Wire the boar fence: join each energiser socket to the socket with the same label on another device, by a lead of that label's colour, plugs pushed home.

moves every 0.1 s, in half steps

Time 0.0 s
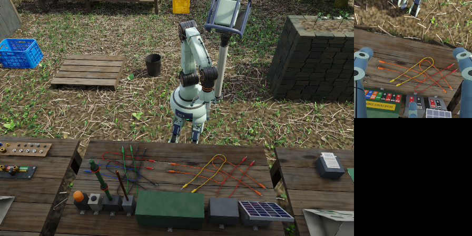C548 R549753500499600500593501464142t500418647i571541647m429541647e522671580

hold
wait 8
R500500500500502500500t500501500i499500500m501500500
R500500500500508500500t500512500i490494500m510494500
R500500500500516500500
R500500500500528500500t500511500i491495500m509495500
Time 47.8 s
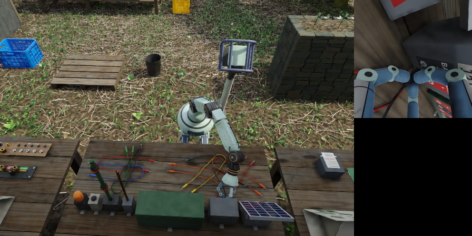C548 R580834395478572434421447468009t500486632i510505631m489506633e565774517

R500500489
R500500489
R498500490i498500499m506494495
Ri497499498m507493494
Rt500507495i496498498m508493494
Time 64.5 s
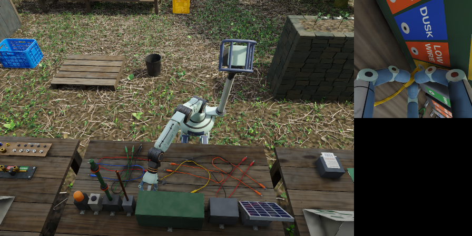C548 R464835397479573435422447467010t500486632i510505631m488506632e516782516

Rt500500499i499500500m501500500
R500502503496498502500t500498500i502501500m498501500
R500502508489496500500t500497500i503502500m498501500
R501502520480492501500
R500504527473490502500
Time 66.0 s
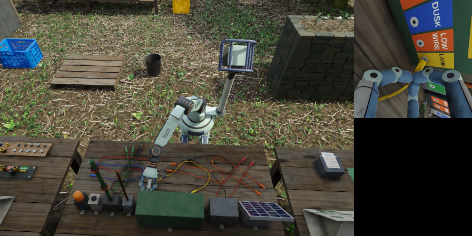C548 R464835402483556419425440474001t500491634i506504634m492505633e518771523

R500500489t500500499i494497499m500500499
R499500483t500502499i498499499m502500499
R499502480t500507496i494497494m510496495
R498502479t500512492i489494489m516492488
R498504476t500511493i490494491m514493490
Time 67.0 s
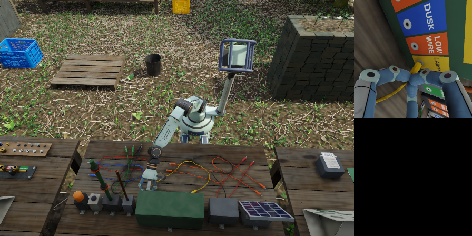C548 R464834399483557419425440474002t500487635i503501630m490504632e517774521

hold
hold
R501506482
hold
R501506479
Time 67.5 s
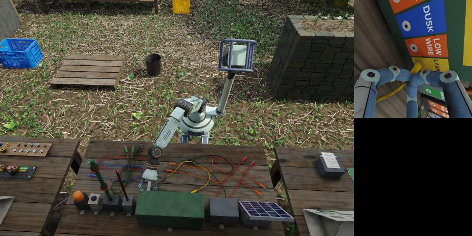C548 R464834398483557419425440474002t500487635i503501630m490504632e517775521

R499506477
hold
hold
R501506484t500509495m508498498
R501506490t500506496i501502501m506500499
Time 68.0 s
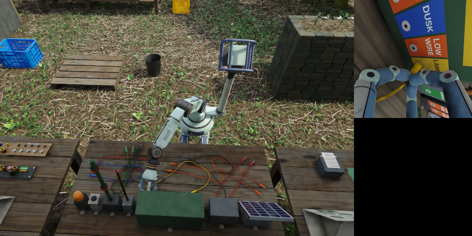C548 R464834398483557420425440473002t500486635i503500630m490503631e517775521

R501506493t500501497i506505502m500503500
R503504497t500499498i510507503m497504501
R504498498t500495498i513508502m494506501
R504488504i510506502m495504501
R508482512500502500500t500492500i509505501m493504501
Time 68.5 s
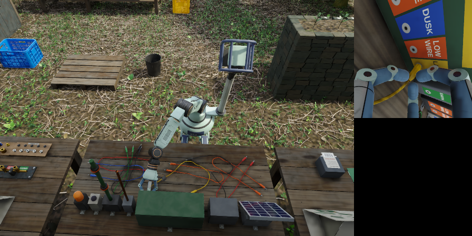C548 R465833398483556419425440474017t500483633i514508632m486508632e517773522

R515478519501504499500t500495500i505503500
R525476520503508497500m496502500
R532478519506512497500
R536482517507514495500
R537486516508516494500
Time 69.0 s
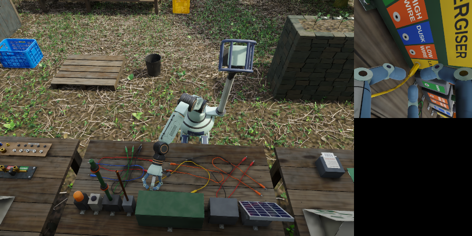C548 R471828404478560423421442478028t500478633i519511632m481511633e524766526

R540488513507516493500
R541488511505514494500
R544490511505514494500
R550492511505516494500
R557492509507518493500
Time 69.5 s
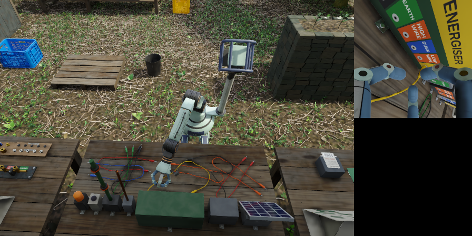C548 R483825408470565430416447487028t500478633i519511632m481511633e531760530

R564492510507520493500
R578496512508524491500
R592496512508526488500
R608500510508530486500
R619506509509534484500
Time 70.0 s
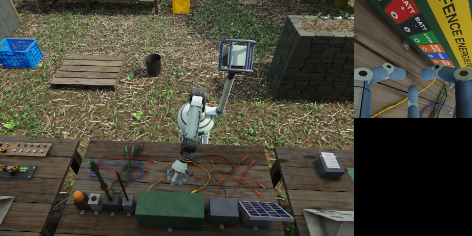C548 R506824412462573443410456503028t500478633i519511632m481511633e541758532

R623514508508536483500
R619522504506538481500
R605530502506538481500
R586536498506536481500
R559540495505530483500
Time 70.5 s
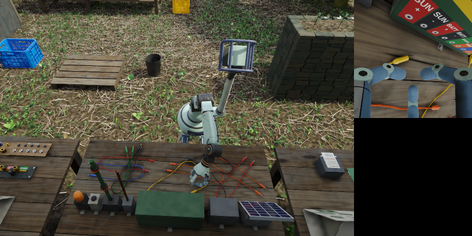C548 R535830414458582462411469532028t500478633i519511632m481511633e551764524

R535542492504524487500
R515536492501514493500
R501526493500506497500
R497512497
R499504499
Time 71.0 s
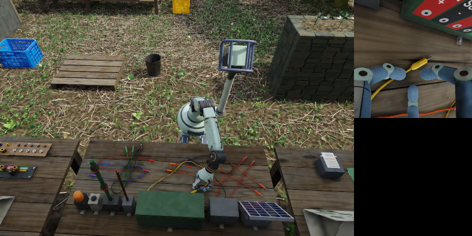C548 R540838413458585469414473543028t500478633i519511632m481511633e553770518

hold
hold
R490500490499508499500t500502499i499499499m502499499
R479500481500516497500t500504499i496498498m504497498
R476506478501524499500t500501500i499500500m501499500
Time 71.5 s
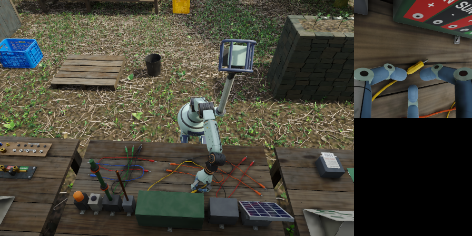C548 R538838411458586471416474548025t500480632i518510632m482510632e553774515

R481508482500528500500t500502499i497498499m503498498
R488514489500520500500t500501501i499499501m501500501
R491518495t500501499i498499499m502499499
R494518497t500503499i496498498m505497498
R499516499t500501500i499500500m501500500
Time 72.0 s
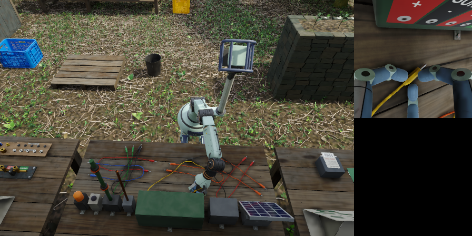C548 R534842408454586477423475559018t500483631i515508630m486508631e553782509

R501516499t500502499i497499499m503499499
R500514500t500503501i498499502m502499502
R500514500500500500500t500503502
R500514500i498498502m502498502
Rt500498501i502501501m500498501
Rt500500499i498498499m501498498
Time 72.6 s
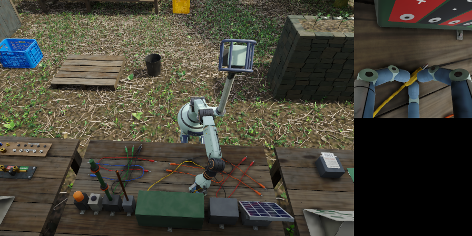C548 R535843408454586477423475559013t500485632i514508632m489508632e553782509

Rt500502498i496497498m503497497
hold
R499504499m502497498
R499494499i497498499
R499484499
R500474500t500503499m504496497
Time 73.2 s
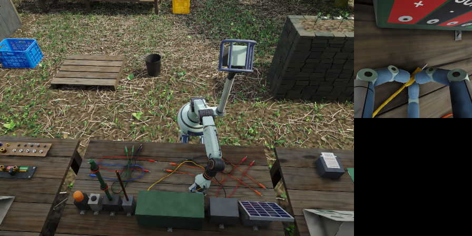C548 R534841408454586477423475559011t500486631i510506630m489508632e553782509

R500468503t500504499m505496497
R500464500i499500501
R500466500
R500472500t500503498m505495496
R500484500
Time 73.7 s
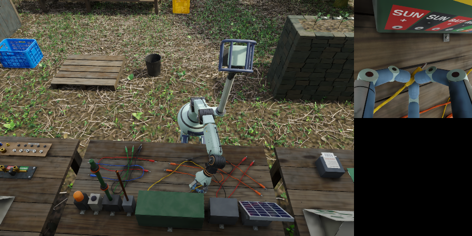C548 R534833408454586477423475559010t500486632i510506631m489508632e553782509

R500494500
hold
hold
R486484503500498500500t500504497i498499499m506494494
R466466510499494501500m506493494
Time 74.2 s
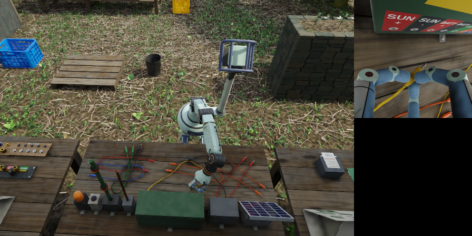C548 R532830409454586477423475558010t500486632i510506631m489508632e553781510

R437460518499488501500
R415468525500480503500t500505497
R398478528499478504500i499500500
R388486533497478503500
R384492534499478501500
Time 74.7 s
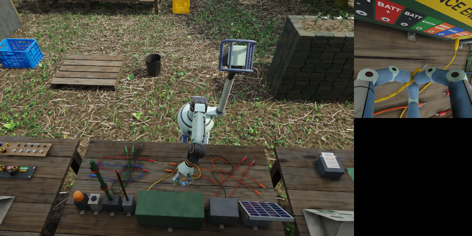C548 R506824415458584467414473543009t500486632i509506630m489507632e542767521

R381498534497480503500
R382502533497480503500i500500501
R382504533497480503500
R381506532497482503500
R381508532500482503500m507493494
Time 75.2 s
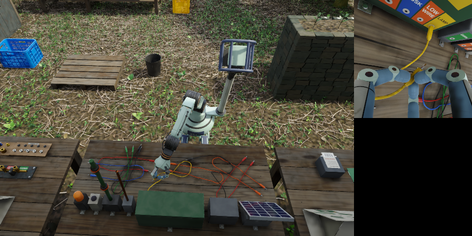C548 R474825423463583458408473527010t500486632i509506630m489507632e531761529

R382508530499480504500
R384508529497480503500
R392508525497480503500
R400508522497482503500
R417504516497486503500
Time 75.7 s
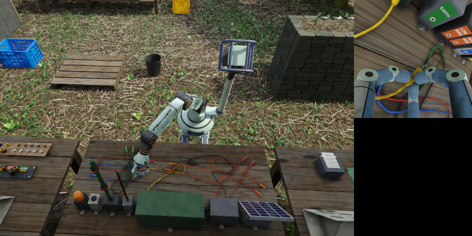C548 R445827428470581450405471512010t500486632i510506631m489507632e516766529

R437502510499490501500
R455502507501494501500t500505496i501501501m507492493
R472502504
R487500502499500501500
hold
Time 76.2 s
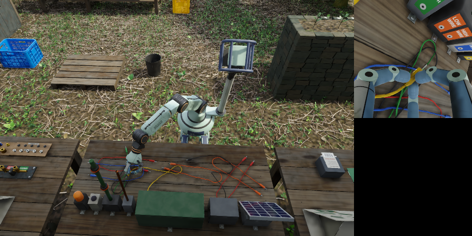C548 R436827429471581449405471508010t500486632i511507631m489507632e509771529

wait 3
R500500500
hold
hold
B501497500
B504492501
B507485501
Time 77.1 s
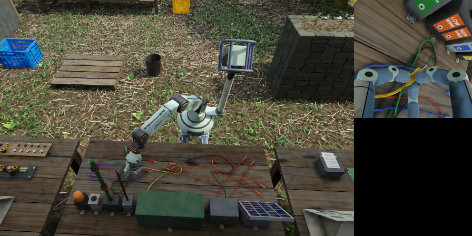C548 R435827429471581449405470508010t500486632i511507631m489507632e508771528

B509480501
Ri500499501m508493493 B511475502
B512471503
B514468503
B515466502
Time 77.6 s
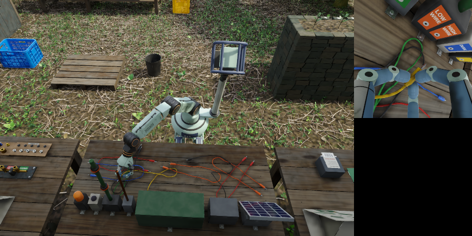C548 R421827423471581449405470507011t500486632i511506632m489507632e494771522

B516465502
B516465503
B515466503
B514467503
B513471502
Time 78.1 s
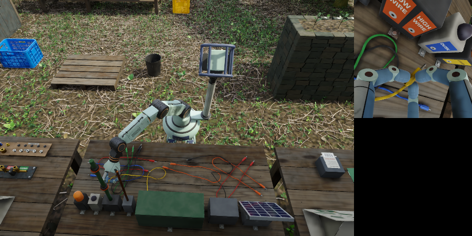C548 R404827414472581448405471506011t500486632i511506632m489507632e475771514

B512474502
B510479502
B507484501
B504490501
B502495500
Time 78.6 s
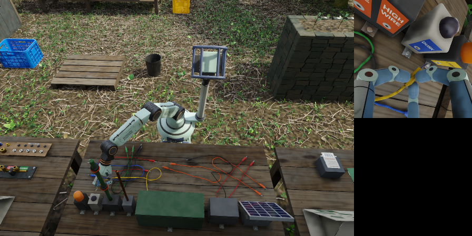C548 R394827409472581448405471506011t500486632i511506632m489507632e465771510

hold
hold
hold
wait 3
Rt500505497i498499499
hold
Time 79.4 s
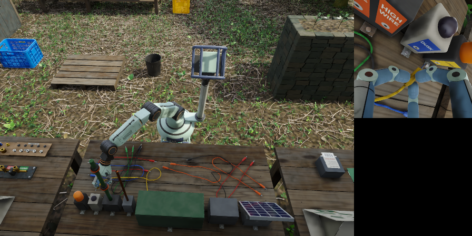C548 R393827409472581448405470506011t500486632i511506632m489507632e465771510

hold
hold
hold
R485506505502494504500
R468510511503488511500
R458512513505480518500
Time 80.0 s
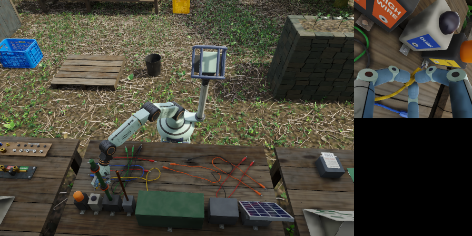C548 R390828410471580448406467501010t500486632i511506631m489507632e463772510

R457510512505474524500
R454510506505468530500
R453510503506466532500
R459510497503468530500
R469512493501472525500
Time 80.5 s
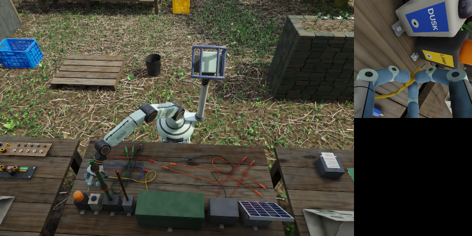C548 R378831410467574441421445474010t500486632i511506631m489507632e458775510

R477514490501476523500
R484514488499482518500m508493492
R491514486498488511500
R495514485499492507500
R500508489
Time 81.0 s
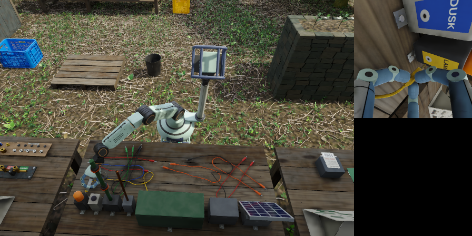C548 R374835407466569436434434463010t500486632i511506631m489507632e455779509

Ri500500501
R500498500
hold
hold
hold
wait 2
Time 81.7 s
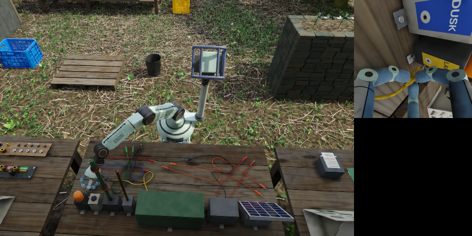C548 R374835406466569436435434463010t500486632i511506632m489507632e455779509

R500500494
R500500492
R500502489499500499500
R500500492
R498500493
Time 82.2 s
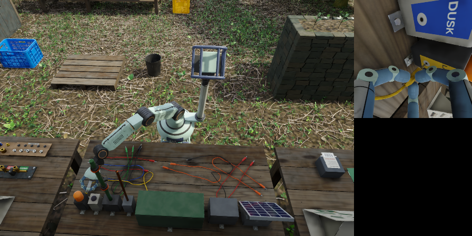C548 R374835404467569435434434464010t500486632i511506632m489507632e454781508

R497500494
R498502493i499500499
R500500492
R501498490
R500498489
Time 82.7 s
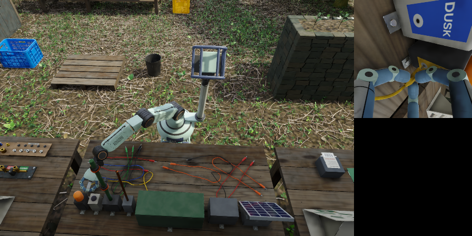C548 R374835402467569435434434464010t500486631i511506631m489507632e453783507

R500500489i498500500
Ri497499499m509493492
Rt500506497i496498499m510492491
Ri496498498
Ri498498499m509493492
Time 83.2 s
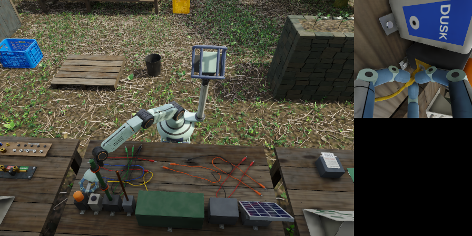C548 R374835401467568435434434464010t500486632i510506631m489507632e453784506

Rt500503498i499499500m506496495
Rt500501499i500500501m501499499
R499500499499498501500t500498500i502501501m499501500
R500502503494496500500t500498500m498501500
R500502511486494501500
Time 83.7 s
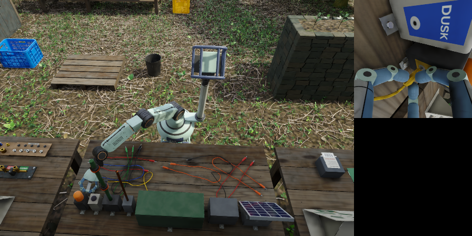C548 R374835401468566432435433465013t500484632i511507632m487508632e453784506

R501504523477490501500
R498504528473490502500i502501500
R497504524479492502500i503501500m499500500
R496500516486496501500t500504501i497498501m503498501
R499500507493498502500i497498501
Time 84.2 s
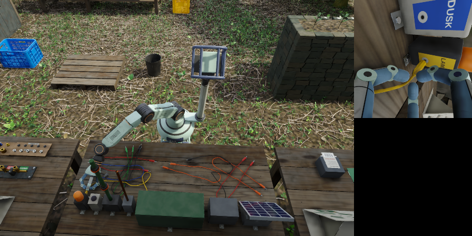C548 R374836406472552419438426474013t500486632i512507632m487507632e453777512

Rt500504501
Rt500505500i496497500m504497500
R500498497t500505500i496497500m505497500
Rt500505500i496497500
R500500497t500505500i495498500m505497500
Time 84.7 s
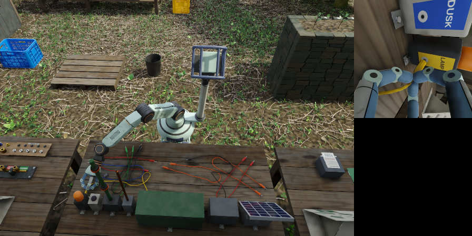C548 R374835406472552419438426474002t500491633i508504634m492505634e453777512

R500500494t500500499i495497499m501499499
R500500492t500500499i494497499
R499500486t500503498i496498497m504498497
R501500482t500509495i491495492m511495493
R501500479t500514491i486493486m518492487
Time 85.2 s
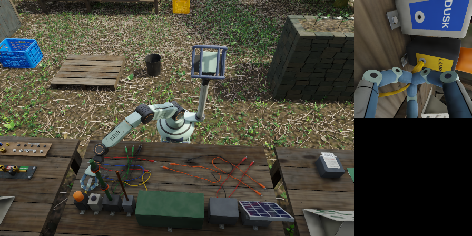C548 R373835405472552419438426474000t500491633i504502632m491503632e453778511

R500502476t500515489i484491484m520491484
R500504473m519491485
R499506472t500514491i485491486
hold
hold
